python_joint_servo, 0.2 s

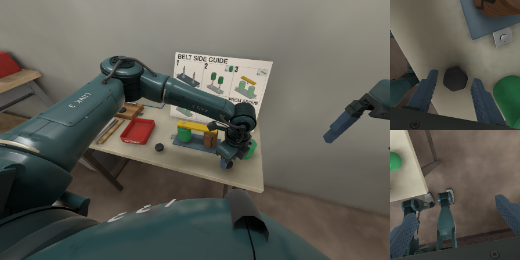R joints 119 63 -96 116 -69 102 -125, 373 -267 247, -1 0 -100, 0 -100 0, 110. L joints 92 10 -105 98 -90 75 144, 391 -24 33, 0 -1 -100, 83 -56 1, 48. Torso joints 389. Base. Head 16 46. Camera 107 22 468, 67 19 -72, 27 -96 0
right.servo_j([2.071, 1.093, -1.678, 2.030, -1.208, 1.775, -2.181])
right.gripper.move(0.110)
left.servo_j([1.602, 0.183, -1.835, 1.715, -1.578, 1.301, 2.510])
left.gripper.move(0.048)
torso.move(0.389)
base.move(0.000, 0.000, 0.000)
head.move(0.278, 0.804)

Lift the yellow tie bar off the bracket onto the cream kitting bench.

left.servo_j([1.669, 0.215, -1.775, 1.742, -1.507, 1.364, 2.405])
head.move(0.276, 0.803)
